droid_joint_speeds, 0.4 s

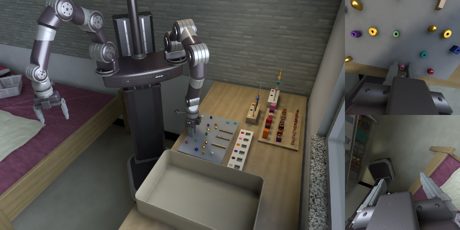R joints 46 12 34 98 0 36 -46, 309 -447 300, 0 0 -100, 0 -100 0, 94. L joints 5 55 46 99 1 -19 45, 283 209 21, 0 0 -100, 77 -64 0, 26. Torso joints 819. Base. Camera 1321 -139 951, -79 18 -59, 26 97 -4

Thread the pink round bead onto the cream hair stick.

[0.00, 0.00, 0.00, 0.00, 0.00, 0.00, 0.00, 0.00, 0.00, 0.01, 0.00, -0.01, 0.01, 0.00, 0.00, 1.00, 0.000, 0.000, 0.000, 0.000]
